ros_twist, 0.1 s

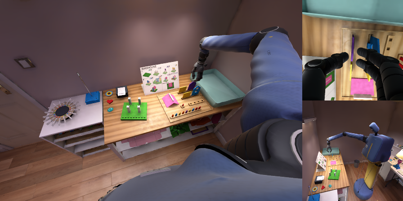R 794 -787 182, 0 -1 -100, -100 6 0, 18, tips 0 -21 176, 15 19 178, -15 20 178. Base. Head -22 50. Camera 129 -39 912, 59 -24 -77, -37 -93 0

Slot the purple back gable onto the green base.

twist: {linear: {x: -0.002, y: -0.003, z: -0.072}, angular: {x: -0.03, y: -0.08, z: -0.09}}
gripper: {position: 0.018}
thumb: {thumb_x: 0.000, thumb_y: 0.000, thumb_z: 0.000}
index: {index_x: 0.000, index_y: 0.000, index_z: 0.000}
middle: {middle_x: 0.000, middle_y: 0.000, middle_z: 0.000}
cmd_vel: {linear: {x: 0.000, y: 0.000}, angular: {z: 0.00}}
head: {pan: 0.00, tilt: 0.00}
